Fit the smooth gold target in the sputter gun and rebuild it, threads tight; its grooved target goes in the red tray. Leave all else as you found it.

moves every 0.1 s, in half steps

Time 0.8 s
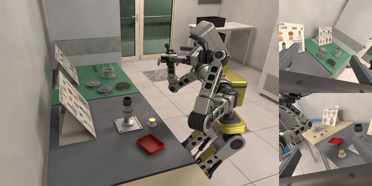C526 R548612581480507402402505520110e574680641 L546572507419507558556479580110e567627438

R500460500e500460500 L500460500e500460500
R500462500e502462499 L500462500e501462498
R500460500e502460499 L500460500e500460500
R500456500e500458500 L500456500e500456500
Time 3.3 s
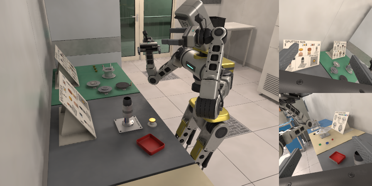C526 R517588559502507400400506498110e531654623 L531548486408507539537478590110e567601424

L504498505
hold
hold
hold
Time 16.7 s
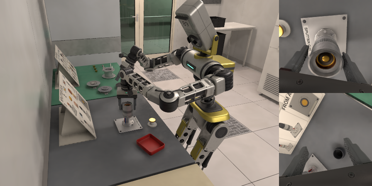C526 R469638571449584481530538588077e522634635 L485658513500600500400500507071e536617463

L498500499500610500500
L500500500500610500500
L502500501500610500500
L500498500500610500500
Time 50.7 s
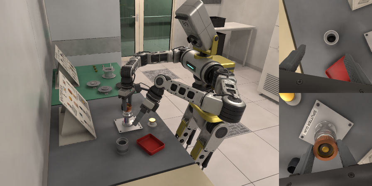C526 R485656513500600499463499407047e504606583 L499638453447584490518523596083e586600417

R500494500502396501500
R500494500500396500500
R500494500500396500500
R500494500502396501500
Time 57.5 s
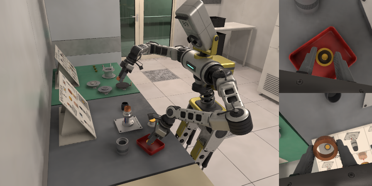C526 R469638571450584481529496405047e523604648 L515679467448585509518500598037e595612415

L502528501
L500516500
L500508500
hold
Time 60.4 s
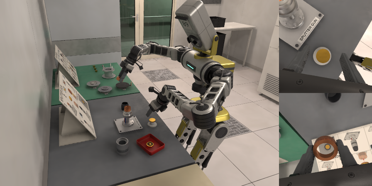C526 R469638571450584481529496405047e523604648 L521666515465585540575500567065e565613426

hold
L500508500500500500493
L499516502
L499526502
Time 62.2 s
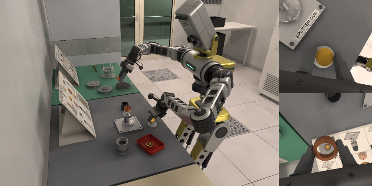C526 R469638571450584481529496405047e523604648 L521677515465585540575500567037e566619427

L500480500
L500472500
L500470500e496480498
L500476500e496480498
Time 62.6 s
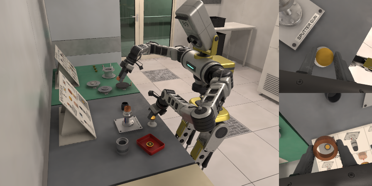C526 R469638571450584481529496405047e523604648 L521671515465585540575500567037e565617427

R500500500 L500486500
hold
hold
hold
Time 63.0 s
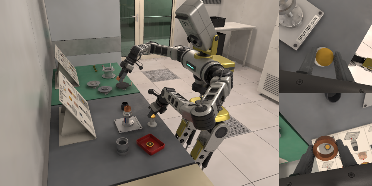C526 R469638571450584481529496405047e523604648 L520670515465585540575500567037e565615427

L492488498500494500500
L484472496500488500500
L468452492500478500500
L454436489499470502500
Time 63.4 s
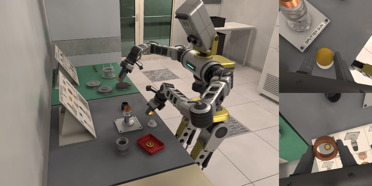C526 R469638571450584481529496405047e523604648 L515662514460585535566500575037e564613427

L441430487499464502500
L432434487500462500500
L426446486500464500500e462466525
Re500498500 L429460485500466500500
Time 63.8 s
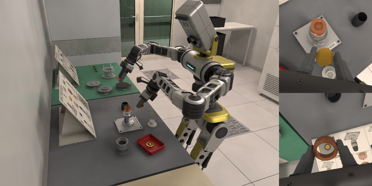C526 R469638571450584481529496405047e523604648 L501650511452585523543500590037e556606432

L443478488500474500500
L462490491501484503500
L482500495499492502500
hold
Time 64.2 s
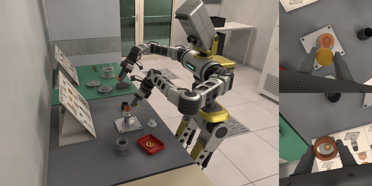C526 R469638571450584481530496405047e523604648 L493648510450585517533500594037e552604435

L500498500500500500500
hold
L498500499
L495502502
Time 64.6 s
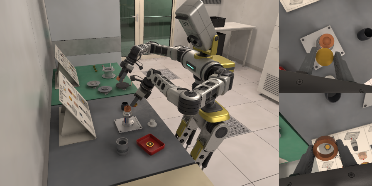C526 R469638571450584481529496405047e523604648 L493647510450585517533500594037e552604435

L486502504
L475504509
L466506514
L466510514
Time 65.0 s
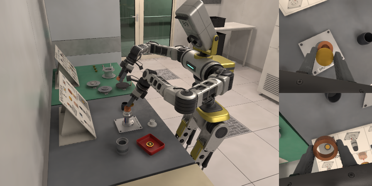C526 R469638571450584481529496405047e523604648 L487649512450585517533500594037e549604438

L469510511
L481512506
L492512503
L497512501
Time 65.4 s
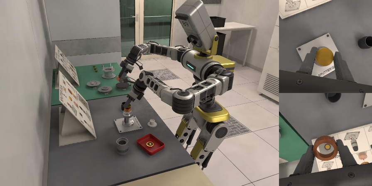C526 R469638571450584481529496405047e523604648 L484652513450585517533500594037e547606441

L498510499
L500508500
L500504500
hold
hold
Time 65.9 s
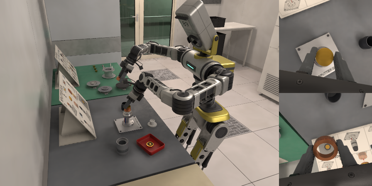C526 R469638571450584481529496405047e523604648 L484653513450585518533500594037e547607441

L500502500500500500523
hold
hold
hold
R501500494498502499500 L500496500
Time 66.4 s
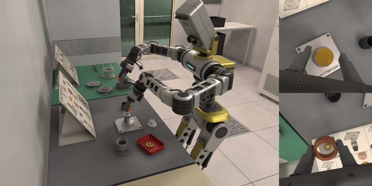C526 R469638571450584481529496405047e523604648 L484653513450585518533500594060e547607441

R503502486499506497500 L500488500
R509504471500514491500 L503476495500498500500
R514506453499520486500 L506468485500496500500
R518508440498526483500 L509466462502490501500
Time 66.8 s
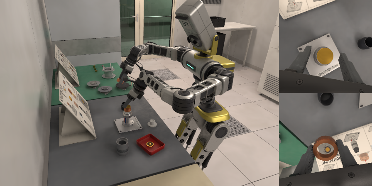C526 R471639565454587485520493402047e517604641 L484649512450585517532500595060e548605440

R519510433499530481500 L517472434502482501500
R521510430500530479500 L523478413502476501500
R521510430500528479500 L525482402503472499500
R521510430497530480500 L527486397503470499500
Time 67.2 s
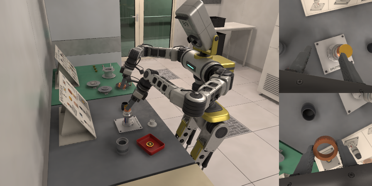C526 R475641550465593493497491400047e507603624 L488644495447584510516498599060e558603430

R521510430497530480500 L528486395500470500500
R522510428500530479500 L528486395500470500500e570490458
R522510428500530479500 L528486395503470499500e572490463
R521508430497530480500 L527488397503472499500e569494468
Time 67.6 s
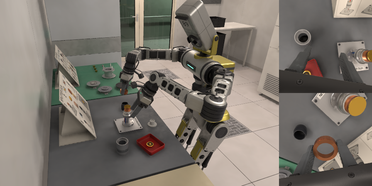C526 R479644535479598499472493404047e503604605 L494640472446584499493497600060e574602421

R521508430497530480500 L526488403500472500500e562496476
R521510430497528480500 L521490421500478500500e550498483
R520510432499528481500 L516494445500484500500e533498488
R517514441499524486500 L508498468500490500500e519498494
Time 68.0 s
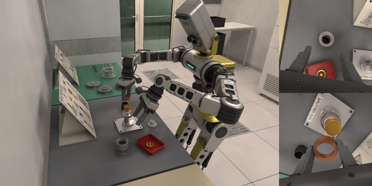C526 R484646519494600500451497413047e503605588 L499638454447584490476496597060e585601417

R512518456498518490500
R507524474497510492500
R504526488
R501524498
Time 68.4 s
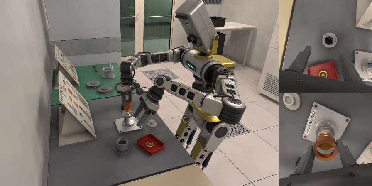C526 R486651513500600500443500418047e504607582 L499638453447584489475496597060e586601417

R500518500
R499512502
R500506500 L500498500
R500502500
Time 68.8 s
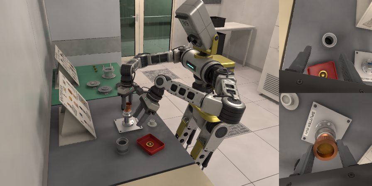C526 R486654513500600499444500417047e504609582 L499638453447584489475496597060e586601417

R500502500500502500500
hold
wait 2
R500500500
R500504500
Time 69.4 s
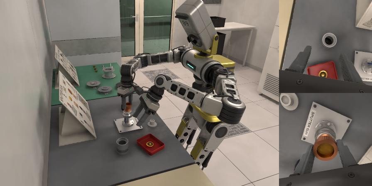C526 R486654513500600499443500418047e504609582 L499638453447584489475496597060e586601417

R500506500
R500504500
R498502499
R496500500
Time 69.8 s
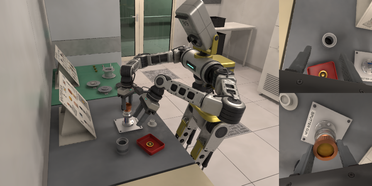C526 R485655513500600500443500418047e504609582 L499638453447584489475496597060e586601417

R497500501
R498500504
R500500504
R503500504
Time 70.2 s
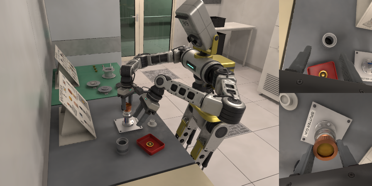C526 R485655513500600499443499418047e504609583 L499638453447584489475496597060e586601417

R504500502
R504500500
R504500497
R502500496
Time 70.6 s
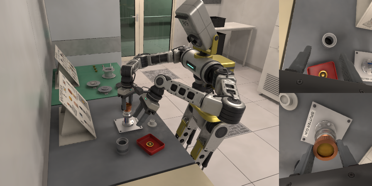C526 R486655513500600499443499418047e504609583 L499638453447584489475496597060e586601417

R500498496
R497498496
R496498498
R497500501
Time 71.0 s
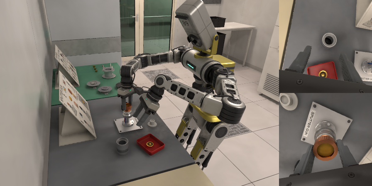C526 R485655513500600500443500418047e504609582 L499638453447584489475496597060e586601417

R497502501
R499504502
R502506501
R502506501
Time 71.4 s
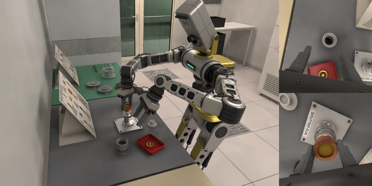C526 R485656513500600499443499418047e504610582 L499638453447584489475496597060e586601417

R500504500
hold
hold
R500502500500544500500 L500502500519474503500
R500502500500590500500 L500500500535446507500
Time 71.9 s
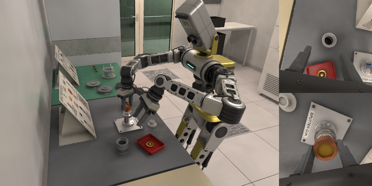C526 R485656513500600500433500426047e504610582 L499638453447584490468491594060e586601417

R500502500500608500500 L500500500541434508500
R500502500500608500500 L500500500541434508500
R500502500500608500500 L500500500541436508500
R500502500500610500500 L500500500538436509500
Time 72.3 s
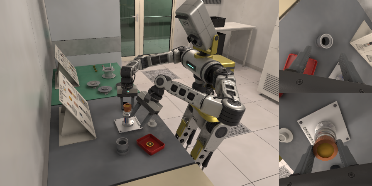C526 R486656513500600500400500497047e504611582 L499638453447584490430463561060e586603417

R500502500498610499500 L500500500538434509500e498498499
R500502500498610499500 L499500502541434508500
R498502499500608500500 L498500499543436509500
R498502499500608500500 L498500499539440507500
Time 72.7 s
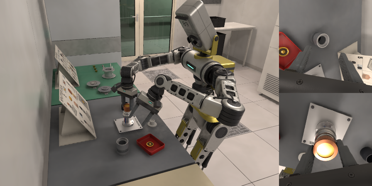C526 R486656513500600500429500571047e505613581 L499638453447584490415448508060e586603417

R498502499498610499500 L500500500522462505500
R498500499497610501500 L500502500508486502500
R498500499499610502500e500500500
R498500499497608501500
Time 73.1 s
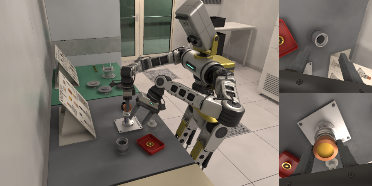C526 R486656513500600500503500600047e505615581 L499638453447584490417446488060e586604417

R497500501497608501500
R497500501497610501500
R499500502497610501500e497494505
R499500502499608502500
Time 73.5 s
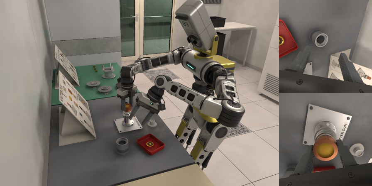C526 R486656513500600500575500566047e505615581 L499638453447584490417446488060e586604417

R499500502499608502500
R499500502499602502500
R499500502499564502500
R499500502499524502500
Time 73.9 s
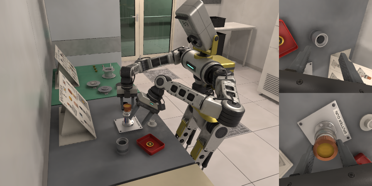C526 R486656513500600500600500505047e505616581 L499638453447584490417446488060e586604417

hold
hold
R499500502499496502513
R499500502499488502500
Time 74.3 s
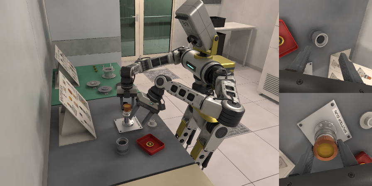C526 R485656513500600500600500503060e505616581 L499638453447584490417446488060e586604417

R500500500500452500500
R501500498502412501500
R500500500502392501500
R500498500500390500500
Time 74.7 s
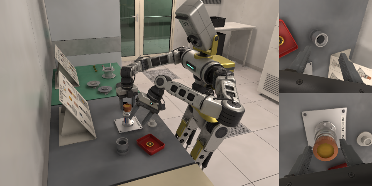C526 R486657513500600500583500555060e505614581 L499638453447584490417446488060e586604417

R500500500500390500500
R500500500500390500500
R500500500500390500500
R500500500500390500500
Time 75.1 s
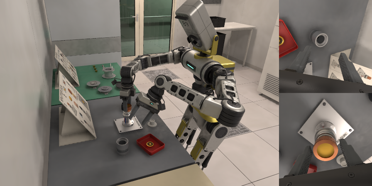C526 R486656513500600500516500599060e504612582 L499638453447584490417446488060e586604417

R500500500500390500500
R500500500500390500500
R500500500500390500500
R500500500500390500500
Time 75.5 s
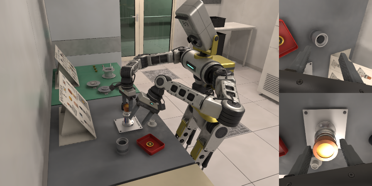C526 R486656513500600500439500579060e504610582 L499638453447584490417446488060e586604417

R500500500502390501500
R500500500502390501500
R500498500500390500500
R500500500500390500500
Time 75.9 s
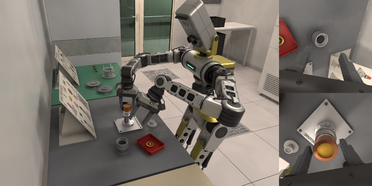C526 R486656513500600500400500509060e504608582 L499638453447584490417446488060e586604417

R500500500500390500500
R500500500500390500500
R500500500500390500500
R500500500500390500500
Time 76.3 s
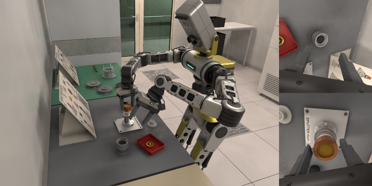C526 R486656513500600499426499433060e504607583 L499638453447584490417446488060e586604417

R500500500502390501500
R500500500502390501500
R500500500501390498500
R500500500501390498500
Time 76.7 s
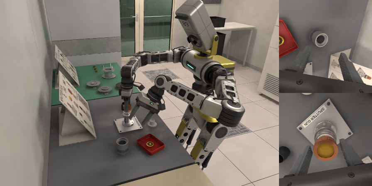C526 R486656513500600500499500400060e504606583 L499638453447584490417446488060e586604417

R500500500500390500500
R500500500500390500500
R500500500502390501500
R500500500502398501500
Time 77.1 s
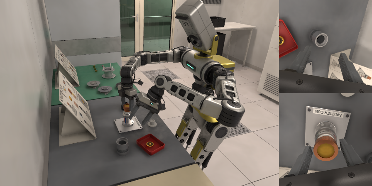C526 R486656513500600500573500432060e504605583 L499638453447584490417446488060e586604417

R500500500500434500500
R500500500500474500460
R500500500500494500460
R500500500500496500460
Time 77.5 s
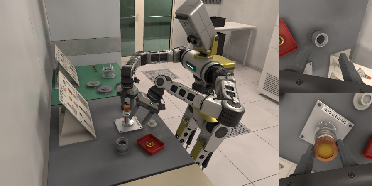C526 R486657513500600500590500457047e504605583 L499638453447584490417446488060e586604417

R498500499500498500490
R498500499500500500490
R498500499500500500490
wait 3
R498500499500546500500
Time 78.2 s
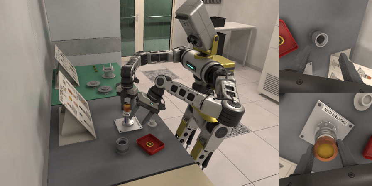C526 R486657513500600500591500458047e504605583 L499638453447584490417446488060e586604417

R498500499500592500500e501508498
R498500499499612502500
R498500499499614502500
R498500499500612500500 L500500500
